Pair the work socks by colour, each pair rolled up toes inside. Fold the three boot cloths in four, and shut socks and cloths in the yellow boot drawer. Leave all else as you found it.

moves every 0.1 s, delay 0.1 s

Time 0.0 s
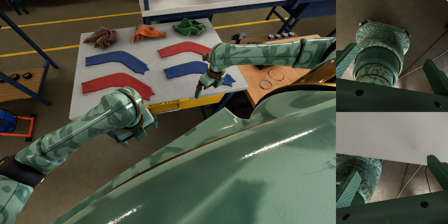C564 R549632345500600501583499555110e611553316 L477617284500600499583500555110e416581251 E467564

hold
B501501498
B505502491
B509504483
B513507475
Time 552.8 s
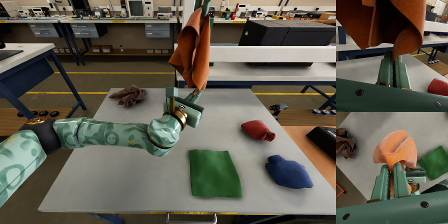C543 R521509345498596527590514458007e570489286 L524564342557500582582505444002e420563297 E500543

R504511499503495500500 L468504499495502509500e465477495
R504511498503495501500 L468503499495502509500e466476493
R505511498503495501500 L468503499495502510500e467474491
R506511498504494500500 L467502499494503511500e468471488
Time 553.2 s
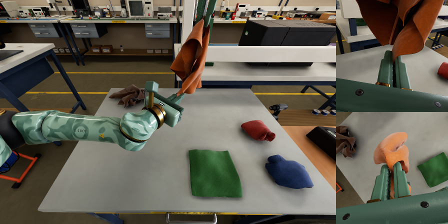C543 R522514344496595531592516465007e576492287 L512565342558512580580511441002e409556295 E500543

R505509497505491500500 L468498499493503511500e470466487
R505508497505490501500 L470493499493503511500e473462486
R507508498505490501500 L471488499493503512500e477459485
R507507498505491500500 L472485499494503512500e480459483
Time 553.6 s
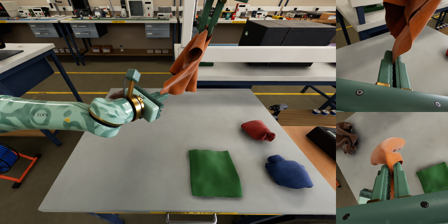C543 R525518344491592538596519479007e585497288 L498564341558529576575518436002e396542289 E500543

R505506497505491500500 L475482499494502511500e483458482
R505505496506491500500 L476479499494502510500
R505506496506491501500 L478477499494502511500
R504507496505490501500 L481476498494503512500
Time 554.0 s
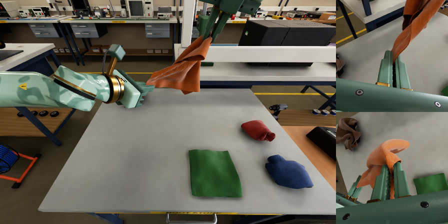C543 R527521343485589544598520493008e593502289 L487556341555544570569523431002e388524281 E500543

R503509497506489500500 L485474498493503512500
R501510496507489500500 L490473498492503513500
R500511496508487501500 L494472498492503514500
R499511496508486501500 L496472498492503514500
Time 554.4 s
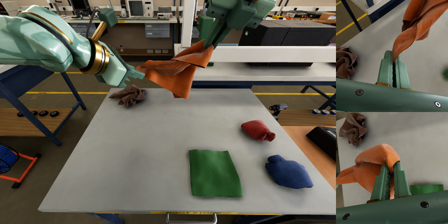C543 R528525342477584549597520512008e600510289 L481544341549561563561528426002e389508274 E500543

R498513496508486501500 L498471498492503514500
R497514497508486501500e512528501 L498471497492503514500
R497514496508486501500 L498470497492504514500
R497514496508486501500 L498471497492504514500
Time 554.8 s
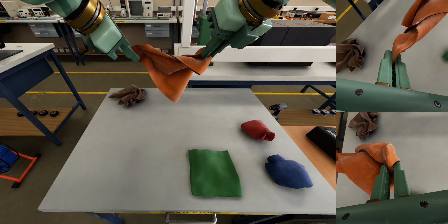C543 R527531340465577553592519534008e606521289 L479532340537576553551531419002e396496273 E500543

R496515497509486501500 L498471497492503514500
R496514497508486501500 L498474497492503513500
R495514497508486501500 L501476497493503513500e529488507
R492514498508486501500 L504477498494502512500e530492509
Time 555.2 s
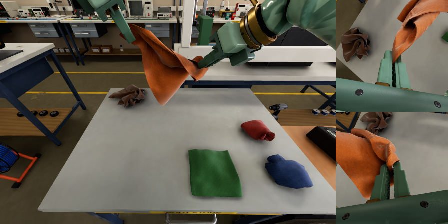C543 R525537339452570553582514555008e611532287 L478520339523588541540529413002e407488274 E500543

R489514498508486501500 L508479499494502511500e533494510
R486514498509486501500 L512480498495502510500e537493509
R484515497509486501500 L515481497495503511500e542494508
R483514497508487501500 L517482497495503510500e544496508
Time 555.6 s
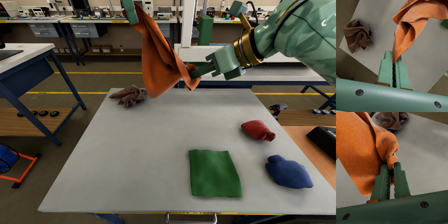C543 R520544338440562550568507573008e612542287 L483511338510594532532527409002e422484278 E500543

R486510498506490501500 L515487498496502508500e537499506
R489507499505493501500 L510492499497501506500e528501504
R494504499503496500500 L504496499e514502503
L501498499
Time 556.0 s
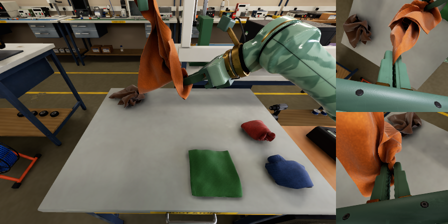C543 R514548338433557547557500582008e610551287 L488506338500597526526525407002e439484281 E500543

hold
R500499499
hold
hold
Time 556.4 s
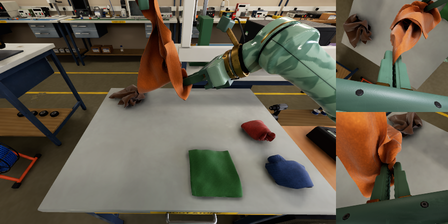C543 R515548338433557547557500582008e610550287 L488506338500597526526525407002e439484281 E500543

hold
hold
hold
hold
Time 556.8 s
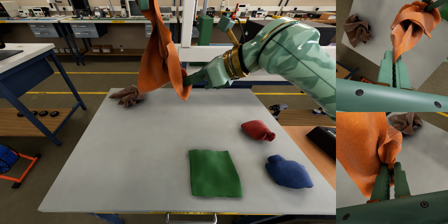C543 R515548338433557547557500582008e610550287 L488506338500597526526525407002e439484281 E500543

hold
hold
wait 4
R500500499500500500540
R500500499500500500540
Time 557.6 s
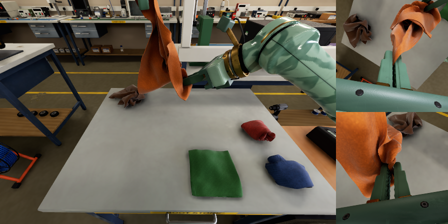C543 R515548338433557547557500582011e610550287 L488506338500597526526525407002e439484281 E500543

R500499499500500500539
hold
hold
hold
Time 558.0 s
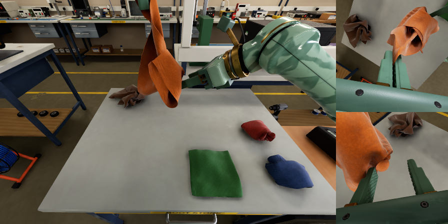C543 R515548338433557547557500582050e610550287 L488506338500597526526525407002e439484281 E500543

hold
hold
hold
hold
